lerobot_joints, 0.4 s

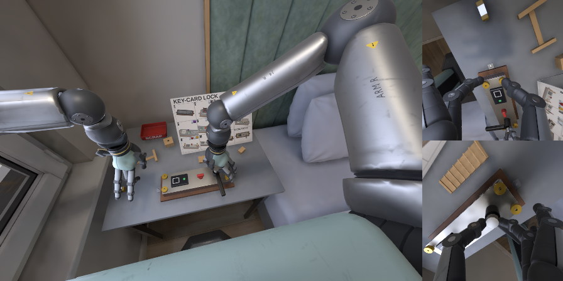R joints 117 19 -129 123 -52 7 -47, 416 -97 107, 0 0 -100, -59 -81 0, 19, tips 0 -19 144, 23 78 145, 0 17 146, -23 79 144. L joints 113 44 -114 125 -74 9 -32, 433 202 163, 0 0 -100, 93 -36 0, 31, tips 0 25 145, 23 -102 129, 0 -24 146, -23 -102 129. Torso joints 649. Base. Camera 130 -15 656, 63 -13 -77, -20 -98 0
{"right_j1.pos": 117.1, "right_j2.pos": 18.7, "right_j3.pos": -128.9, "right_j4.pos": 122.6, "right_j5.pos": -52.5, "right_j6.pos": 6.6, "right_j7.pos": -46.6, "right_grip.pos": 15, "right_thumb_x.pos": 0.0, "right_thumb_y.pos": -19.4, "right_thumb_z.pos": 144.2, "right_index_x.pos": 23.0, "right_index_y.pos": 78.5, "right_index_z.pos": 144.8, "right_middle_x.pos": 0.0, "right_middle_y.pos": 17.0, "right_middle_z.pos": 145.6, "right_ring_x.pos": -23.0, "right_ring_y.pos": 79.1, "right_ring_z.pos": 144.2, "left_j1.pos": 113.2, "left_j2.pos": 43.9, "left_j3.pos": -114.1, "left_j4.pos": 125.1, "left_j5.pos": -74.4, "left_j6.pos": 9.1, "left_j7.pos": -31.9, "left_grip.pos": 25, "left_thumb_x.pos": 0.0, "left_thumb_y.pos": 25.4, "left_thumb_z.pos": 145.1, "left_index_x.pos": 23.0, "left_index_y.pos": -102.4, "left_index_z.pos": 129.2, "left_middle_x.pos": 0.0, "left_middle_y.pos": -23.6, "left_middle_z.pos": 146.5, "left_ring_x.pos": -23.0, "left_ring_y.pos": -102.4, "left_ring_z.pos": 129.3, "t1.pos": 649.3, "forward.pos": 0.0, "left.pos": 0.0, "turn_left.pos": 0.0}

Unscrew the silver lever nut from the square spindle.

{"right_j1.pos": 117.1, "right_j2.pos": 18.4, "right_j3.pos": -128.8, "right_j4.pos": 122.7, "right_j5.pos": -52.7, "right_j6.pos": 6.4, "right_j7.pos": -101.2, "right_grip.pos": 3, "right_thumb_x.pos": 0.0, "right_thumb_y.pos": -6.0, "right_thumb_z.pos": 139.3, "right_index_x.pos": 23.0, "right_index_y.pos": 78.1, "right_index_z.pos": 145.0, "right_middle_x.pos": 0.0, "right_middle_y.pos": -2.2, "right_middle_z.pos": 137.4, "right_ring_x.pos": -23.0, "right_ring_y.pos": 78.5, "right_ring_z.pos": 144.5, "left_j1.pos": 113.1, "left_j2.pos": 43.8, "left_j3.pos": -114.1, "left_j4.pos": 125.1, "left_j5.pos": -74.3, "left_j6.pos": 9.1, "left_j7.pos": -31.9, "left_grip.pos": 25, "left_thumb_x.pos": 0.0, "left_thumb_y.pos": 25.4, "left_thumb_z.pos": 145.2, "left_index_x.pos": 23.0, "left_index_y.pos": -102.3, "left_index_z.pos": 128.8, "left_middle_x.pos": 0.0, "left_middle_y.pos": -23.9, "left_middle_z.pos": 146.5, "left_ring_x.pos": -23.0, "left_ring_y.pos": -102.3, "left_ring_z.pos": 128.8, "t1.pos": 650.0, "forward.pos": -0.2, "left.pos": -0.1, "turn_left.pos": 0.0}
